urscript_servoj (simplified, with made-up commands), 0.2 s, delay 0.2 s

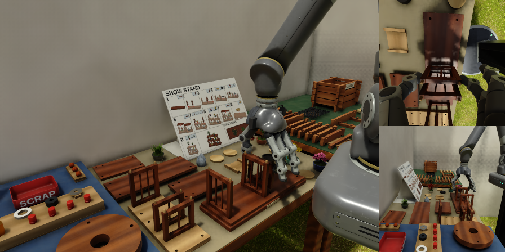R joints -112 -18 -127 142 -37 35 -168, 371 -100 121, 0 0 -100, -97 22 0, 85, tips 0 -57 176, 30 95 176, 0 51 178, -30 95 176. Torso joints 732. Base. Camera 61 625 524, 60 -72 -35, -78 -63 -3
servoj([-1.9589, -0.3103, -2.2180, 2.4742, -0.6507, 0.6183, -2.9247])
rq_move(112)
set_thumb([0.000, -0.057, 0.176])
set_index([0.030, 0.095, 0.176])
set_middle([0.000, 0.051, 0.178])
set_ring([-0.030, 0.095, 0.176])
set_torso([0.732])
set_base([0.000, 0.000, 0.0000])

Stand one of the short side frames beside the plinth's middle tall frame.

servoj([-1.9534, -0.3047, -2.2134, 2.4738, -0.6413, 0.6218, -2.9357])
rq_move(137)
set_thumb([0.000, -0.030, 0.173])
set_middle([0.000, 0.010, 0.168])
set_torso([0.714])
